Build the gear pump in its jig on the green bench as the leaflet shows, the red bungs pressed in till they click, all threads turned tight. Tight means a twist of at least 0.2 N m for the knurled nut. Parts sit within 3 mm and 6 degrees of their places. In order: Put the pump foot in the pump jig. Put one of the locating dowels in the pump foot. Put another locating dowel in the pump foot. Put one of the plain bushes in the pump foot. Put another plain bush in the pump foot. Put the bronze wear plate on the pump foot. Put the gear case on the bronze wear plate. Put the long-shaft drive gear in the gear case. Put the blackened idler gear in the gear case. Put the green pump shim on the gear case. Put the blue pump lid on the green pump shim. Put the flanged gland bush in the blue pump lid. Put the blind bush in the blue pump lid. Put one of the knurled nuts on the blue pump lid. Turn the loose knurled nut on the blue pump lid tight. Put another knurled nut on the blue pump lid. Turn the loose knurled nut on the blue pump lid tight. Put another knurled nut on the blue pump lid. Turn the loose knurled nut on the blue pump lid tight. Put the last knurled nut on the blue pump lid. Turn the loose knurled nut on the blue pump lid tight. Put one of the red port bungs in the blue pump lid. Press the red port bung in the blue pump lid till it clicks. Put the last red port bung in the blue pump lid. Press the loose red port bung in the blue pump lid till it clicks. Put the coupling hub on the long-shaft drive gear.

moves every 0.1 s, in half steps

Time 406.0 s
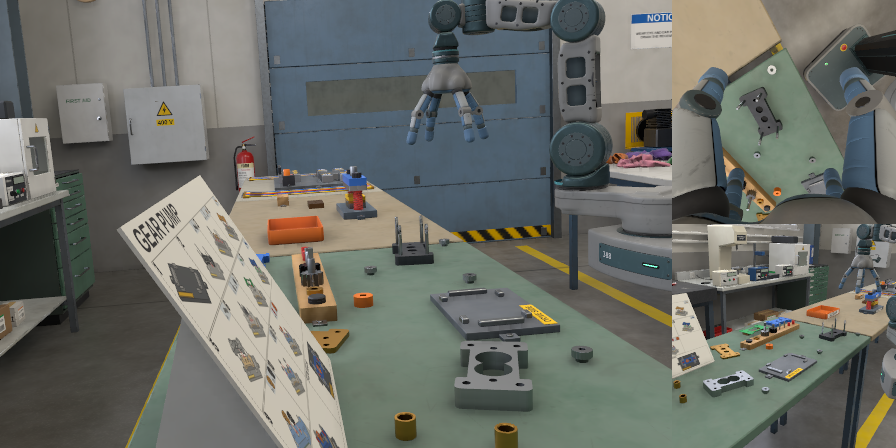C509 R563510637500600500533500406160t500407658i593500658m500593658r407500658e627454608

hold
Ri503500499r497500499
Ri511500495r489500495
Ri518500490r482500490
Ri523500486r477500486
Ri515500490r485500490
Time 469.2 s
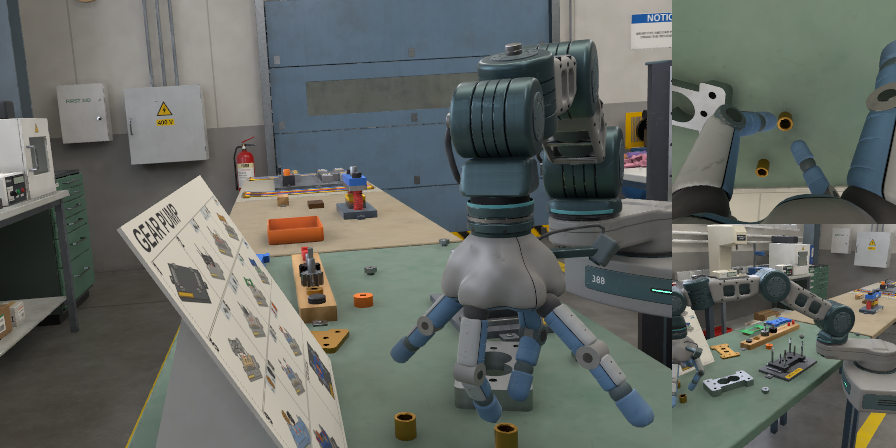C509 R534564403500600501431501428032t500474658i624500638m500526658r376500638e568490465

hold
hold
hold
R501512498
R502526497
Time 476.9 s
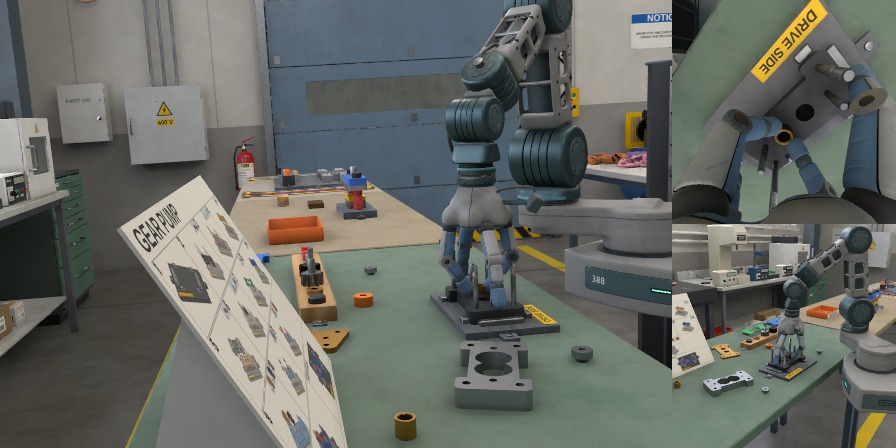C509 R552566514499600499400499491015t500483657i598500655m500518657r402500655e590455555

R500500500
hold
hold
hold
hold
hold
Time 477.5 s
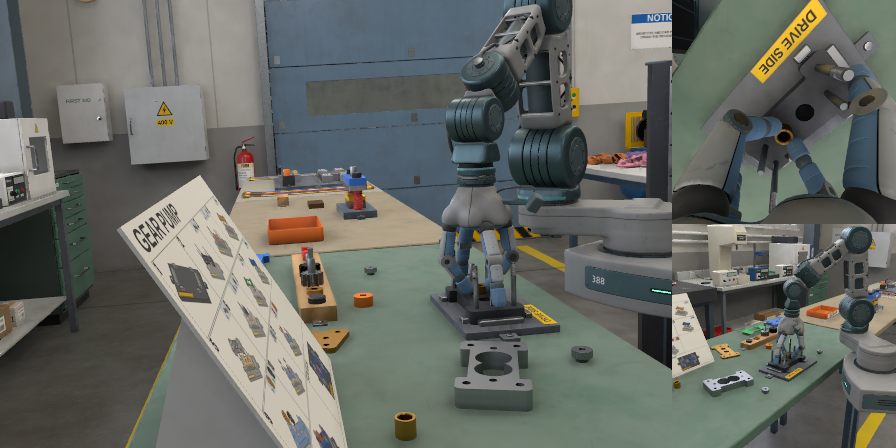C509 R552566513500600499400499491016t500483657i598500655m500518657r402500655e590455555

Rt500506497m500489495
Rt500501500m500499500
Rt500498500m500502500
Rt500496500m500504500
Rt500494500i506500497m500506500r494500497
Rt500493500i514500492m500506500r484500491
Rt500494500i515500491m500506500r482500489
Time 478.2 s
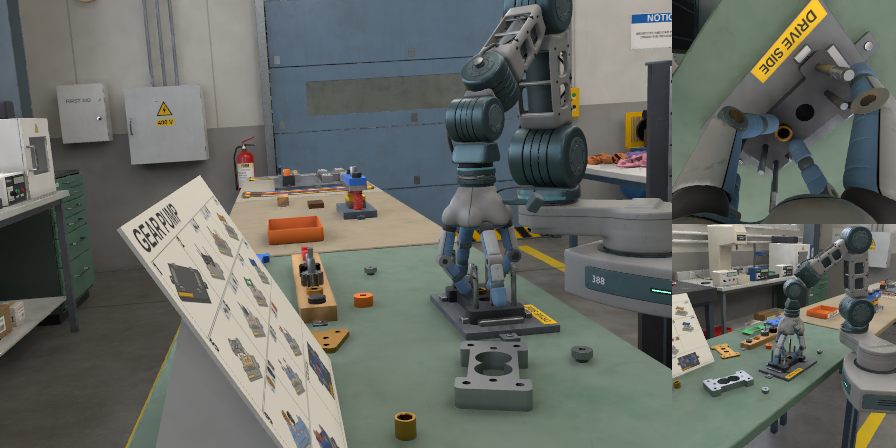C509 R552566514500600499400499491025t500478657i600500654m500522657r400500654e590455555

Rt500495500i514500491m500505500r486500491
Ri511500492m500502500r489500492
Rt500501500i512500491m500496499r490500493
Rt500507498i504500498m500488496r498500498
Rt500512495i496500503m500482492r507500505
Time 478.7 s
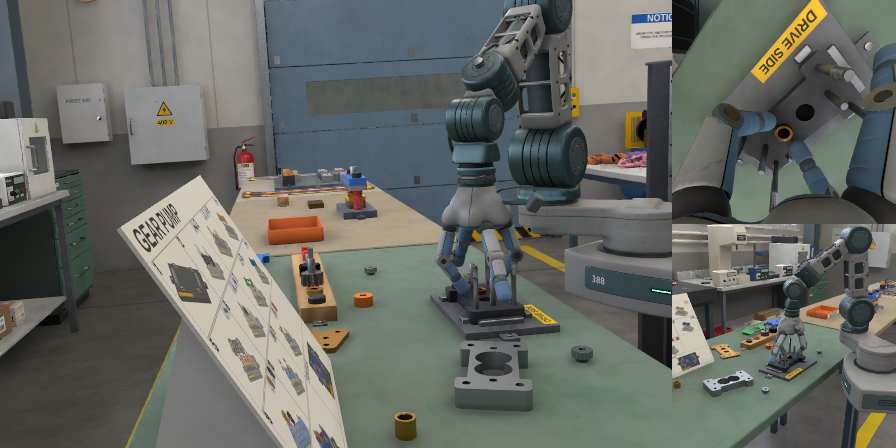C509 R552566514500600499400499491028t500475656i621500641m500523656r379500641e590455555

Rm500485493r507500505
Rt500496503i505500496m500508504r494500495
Rm500514507
R497490498t500492504m500516507r493500495
R486472492m500508503r497500497
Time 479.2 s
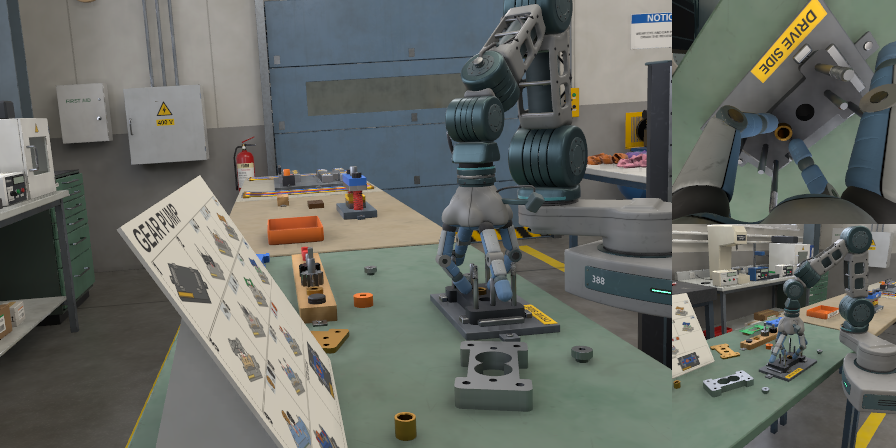C509 R552565513500600499400499491028t500476657i623500639m500523657r377500639e590455555

R465462480t500498500m500503500
R438466464
R417478452m500499499
R411492446
R413500442
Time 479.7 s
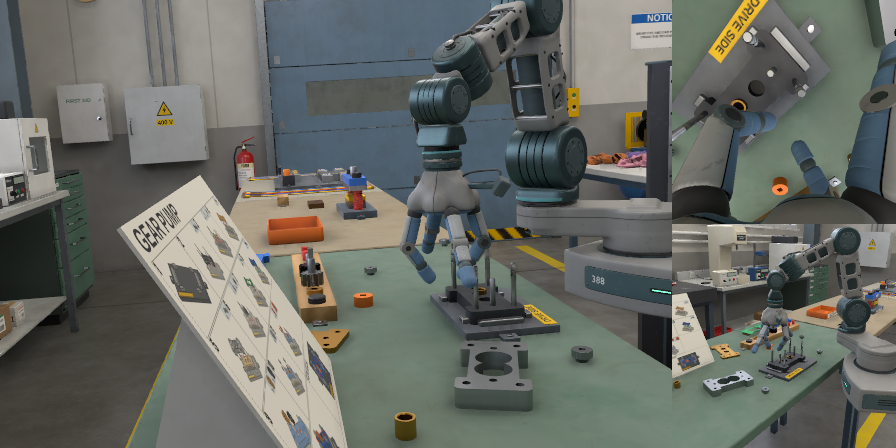C509 R536558504500600499400500491033t500474657i624500638m500526657r376500638e581456546

R417504435
R423506425
R436506416
R450504408
R463504402501500503500
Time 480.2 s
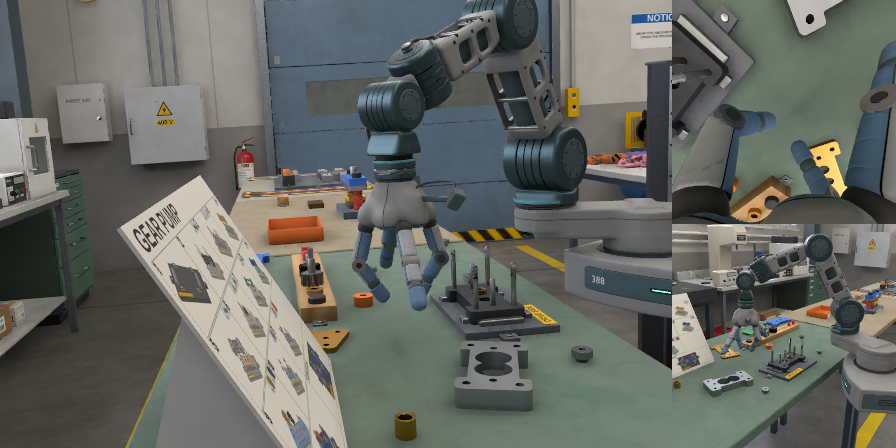C509 R517559484500600499400500491032t500474657i624500638m500526657r376500638e566463527

R475504397
R485504394e475536428
R493502394
R494502395500500500500
R495504393
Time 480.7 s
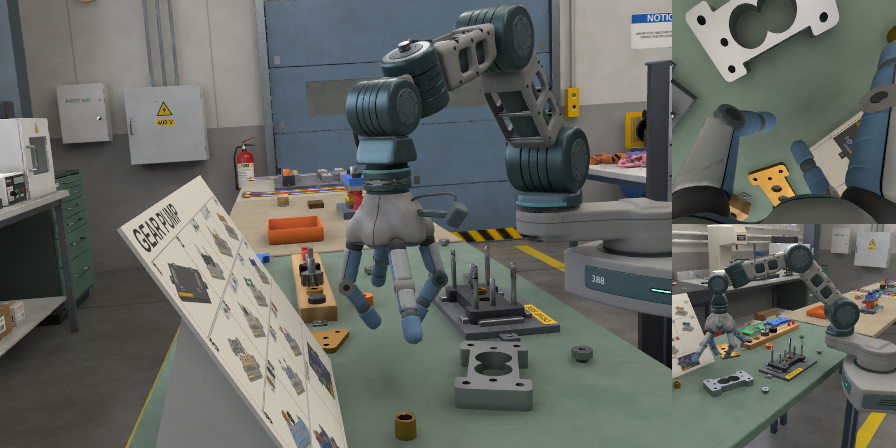C509 R513560456500600500400500492032t500474657i624500638m500526657r376500638e559473506

R495506393
R494504395
R493502394
R493506394
R493510394
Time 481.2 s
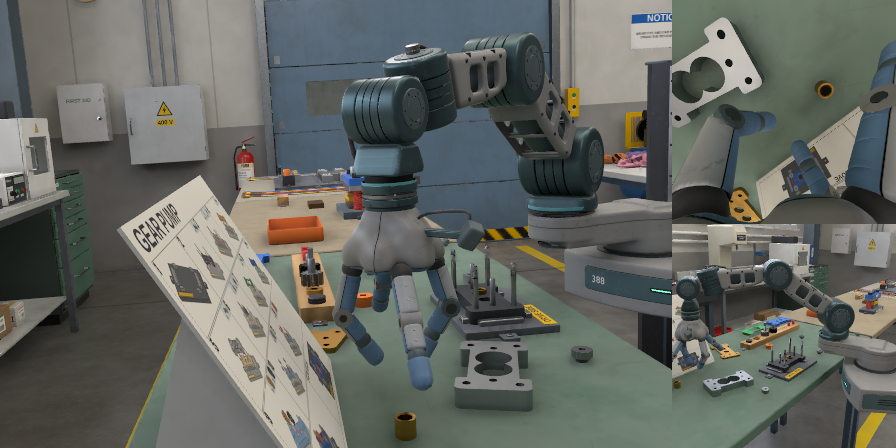C509 R511561428501600501400501492032t500474657i624500638m500526657r376500638e556486483

R494512408
R497516433
R498514464
R497506485
hold
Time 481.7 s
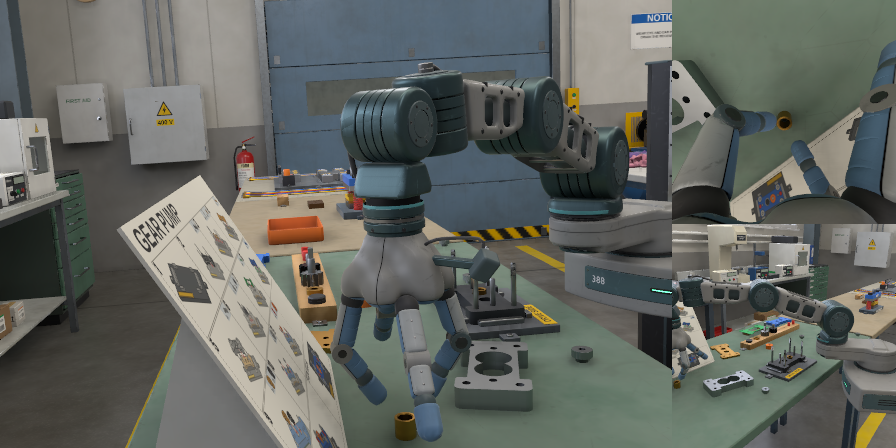C509 R511564413500600501400500492032t500474657i624500638m500526657r376500638e556500468

hold
hold
R502512501
R502526501
R502532501
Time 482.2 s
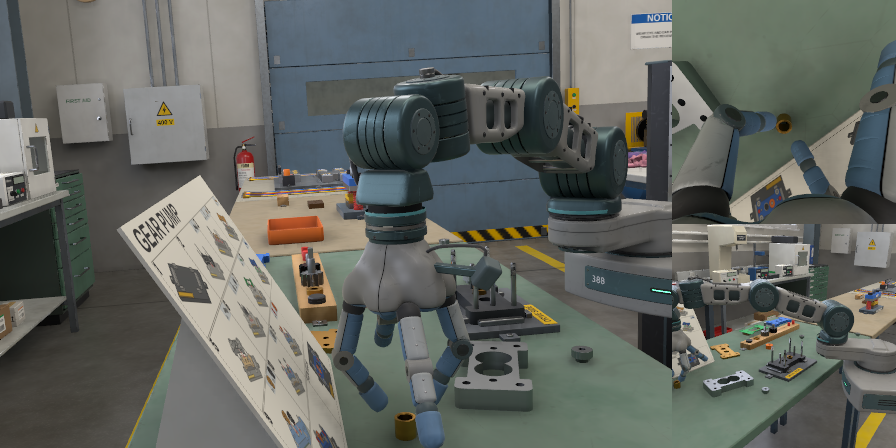C509 R511567413500600500400500492032t500474657i624500638m500526657r376500638e556500468

R500528500
R500520500
R500510500
R500504500
hold
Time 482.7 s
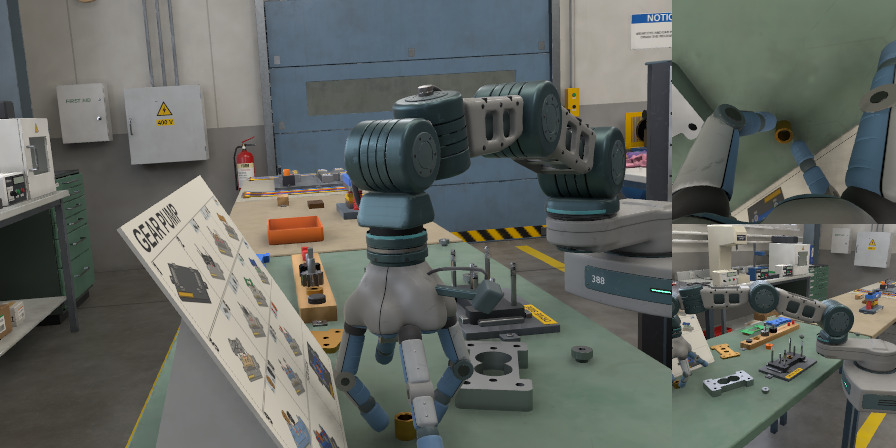C509 R511571412500600500400500491032t500474657i624500638m500526657r376500638e556501468

Rt500505500m500496500
hold
Rt500505500m500496500
Rt500505500m500496500
Rt500505500m500496500
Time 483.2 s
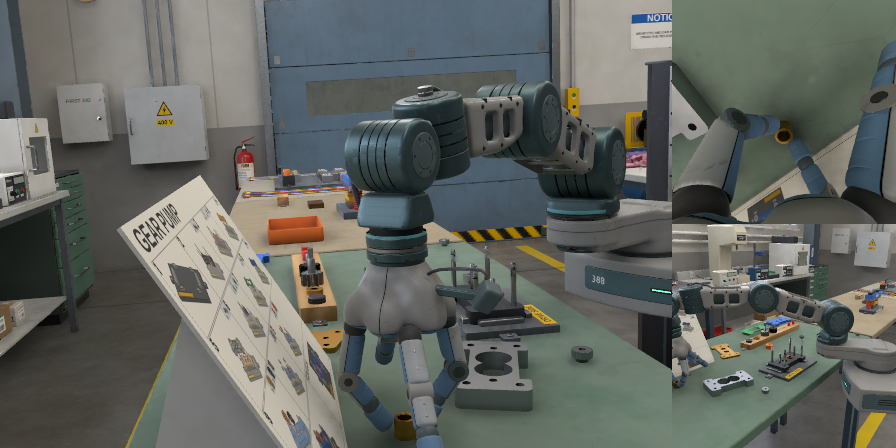C509 R511571412500600500400500491021t500481658i624500638m500521657r376500638e556501468

Rt500505500m500496500
Rt500501500m500499500
Rt500504497i499500501m500492496r502500502
Rt500509495i495500504m500485492r505500505
Rt500511494i493500506m500482490r507500506
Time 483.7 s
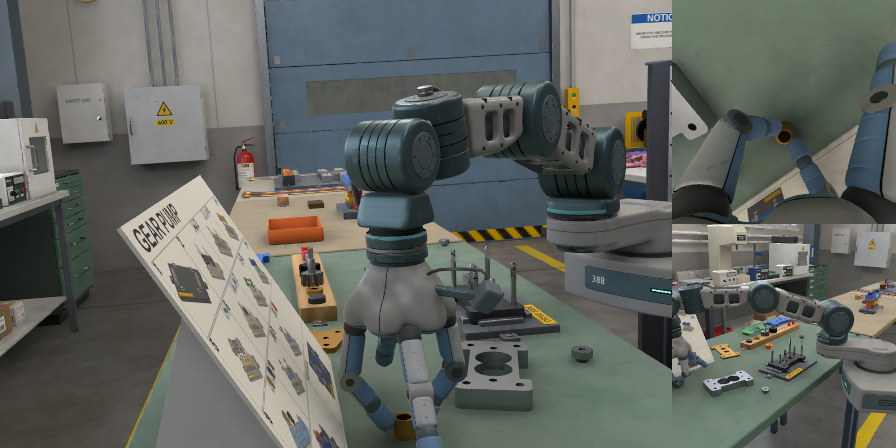C509 R511571412500600500400500491016t500483657i621500641m500519657r378500640e556501468

Ri493500506r507500506
Ri493500505r507500506
Rt500511495i493500505r507500505
Ri493500505r507500505
Ri493500505
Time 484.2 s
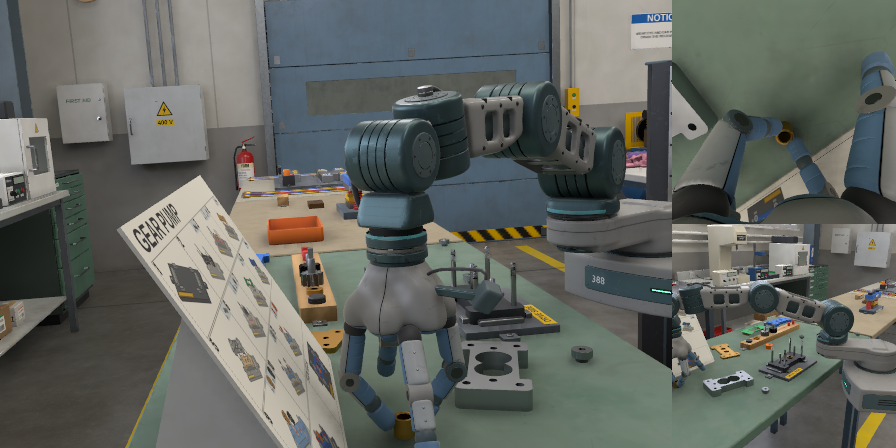C509 R511571412500600500400500491016t500484657i611500648m500518656r389500649e556501468

R501498503i493500505r507500504
R507482516i493500504e498482520
R514464531r506500503e503454539
R526454559r506500503e509422563
R537454580i497500502r506500503e516410584
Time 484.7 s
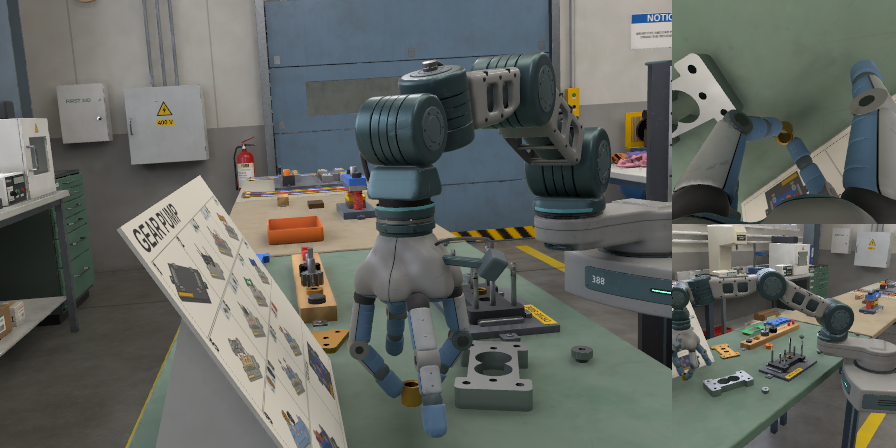C509 R515565421499600500400500491016t500484657i603500653m500518656r397500653e557492476

R543458592i496500502r506500503e523414595
R544462595e528424595
R545466593
R545466593
R544466595i498500501
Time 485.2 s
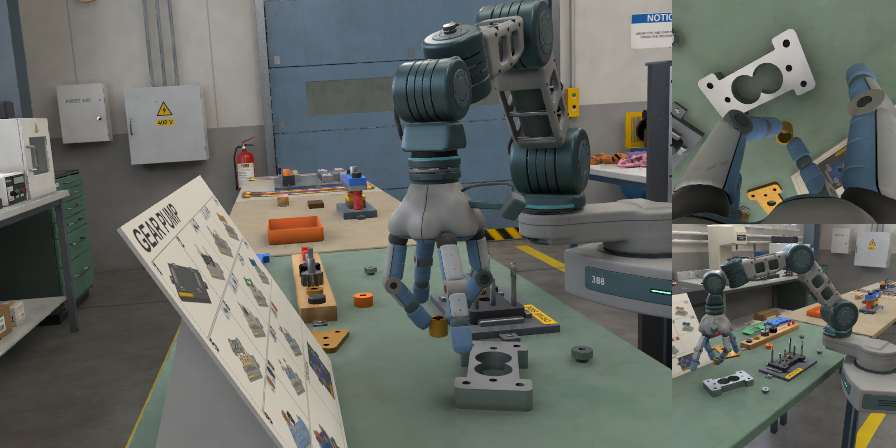C509 R526555446499600500400499492016t500484657i599500655m500518656r402500656e565471501

R544466595
R544466595
R545466593500500500500
R545468593
R542468594
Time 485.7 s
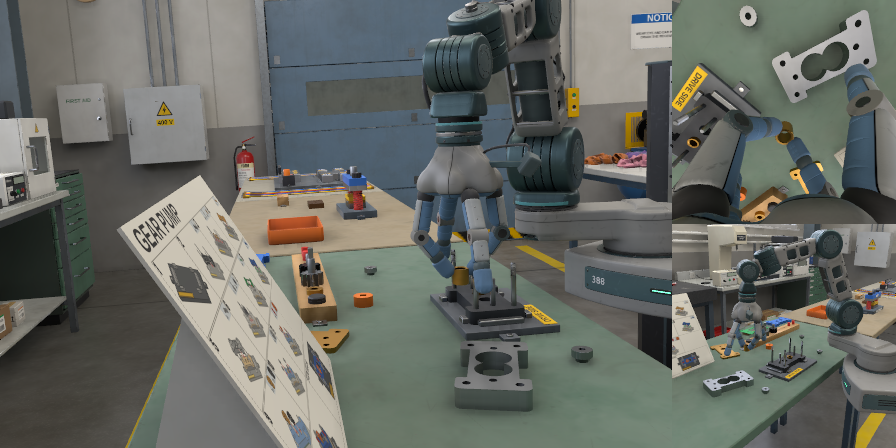C509 R538546471498600499400498492016t500484657i598500656m500518656r402500656e576459526

R542466594
R542468594
R544472595
R544482595
R541510589
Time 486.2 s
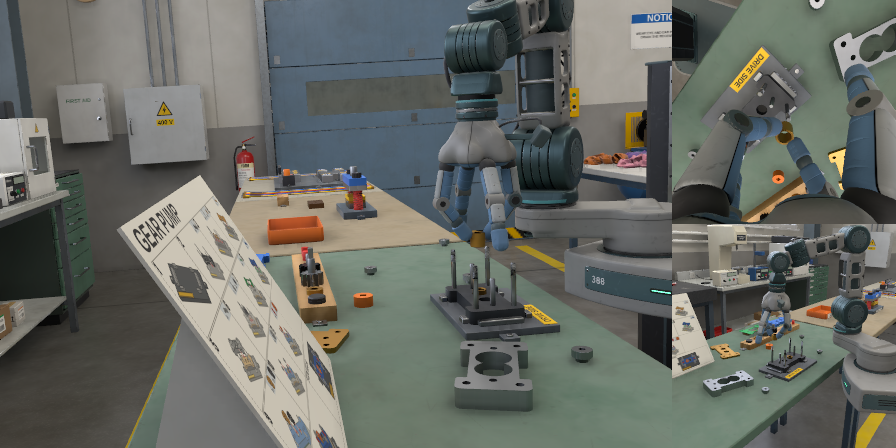C509 R550540497498600499400498492016t500484657i598500656m500518656r402500656e590454551

R535540574
R520574544
R508592518
R501580503
R500552500
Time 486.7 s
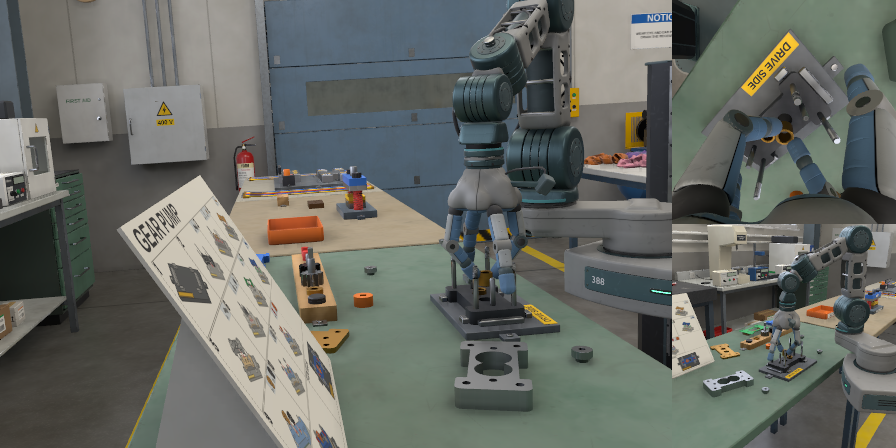C509 R553559505499600500400499492016t500484657i598500656m500518656r402500656e591454553

R500524500
hold
R500500500
R500500500
hold
R498504499497500501500
R498506499
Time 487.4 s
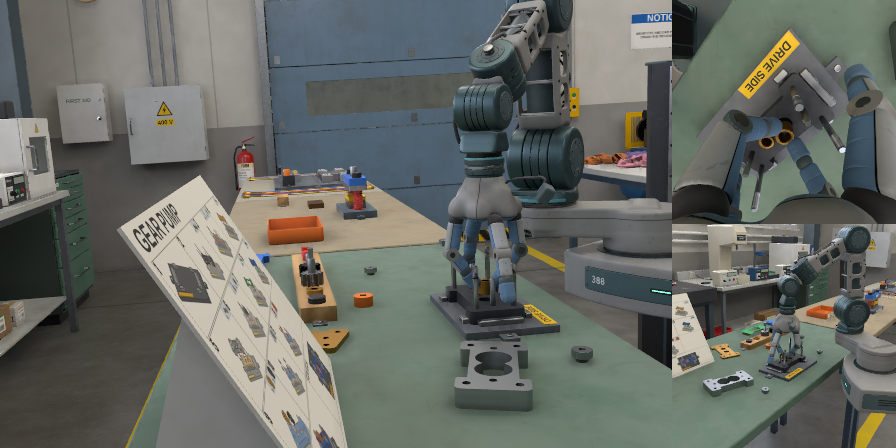C509 R553561505499600499400499492016t500484657i598500656m500518656r402500656e590455552

R499510502
R500510500
R500510500
R500510500
R500510500
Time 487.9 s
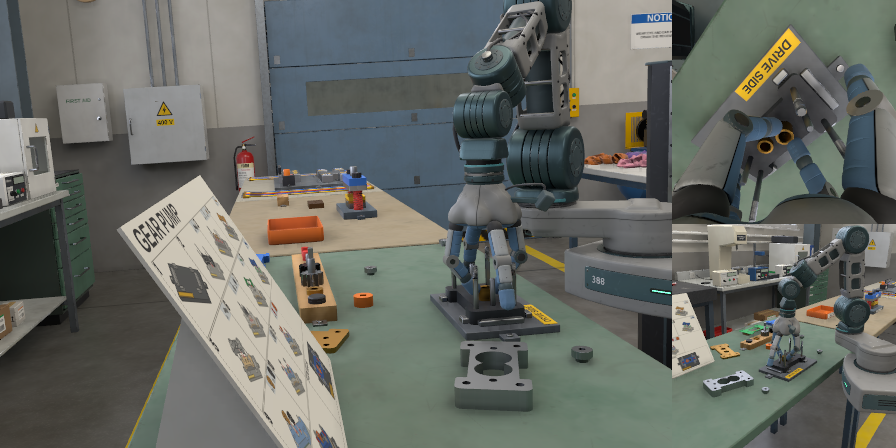C509 R553564505499600498400499492016t500484657i598500656m500518656r402500656e589455551

R500510500
R500510500
R500510500
R500500500
hold
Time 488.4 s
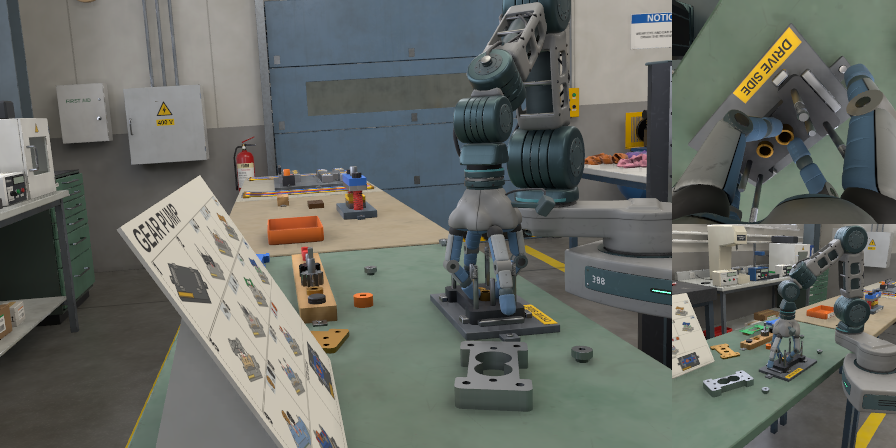C509 R553566505499600498400499492016t500484657i598500656m500519657r402500656e588455550

hold
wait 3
Rt500508496m500485493
Rt500503498m500494497
Rt500499500m500501500
Rt500497500m500503500
